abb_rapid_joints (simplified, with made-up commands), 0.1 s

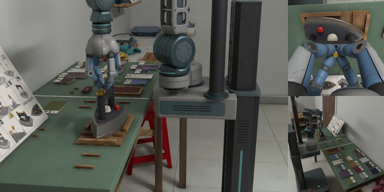R joints -79 38 -9 122 1 67 -3, 298 342 167, 1 0 -100, 73 68 0, 10, tips 0 -15 157, 14 0 157, 0 15 157, -15 0 157. Torso joints 581. Base. Camera -12 1470 493, 15 -94 -31, -99 -15 -2
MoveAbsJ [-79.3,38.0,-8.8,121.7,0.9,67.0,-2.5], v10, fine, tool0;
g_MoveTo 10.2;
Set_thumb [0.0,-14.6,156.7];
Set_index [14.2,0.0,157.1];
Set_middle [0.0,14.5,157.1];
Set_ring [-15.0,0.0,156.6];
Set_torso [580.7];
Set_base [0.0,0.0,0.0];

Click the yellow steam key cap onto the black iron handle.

MoveAbsJ [-79.3,38.0,-8.7,122.0,0.9,66.5,-2.4], v20, fine, tool0;
g_MoveTo 0.0;
Set_thumb [0.0,-4.5,151.7];
Set_index [-1.7,0.0,147.9];
Set_middle [0.0,-1.3,148.0];
Set_ring [0.1,0.0,147.8];
Set_base [0.0,0.1,0.0];
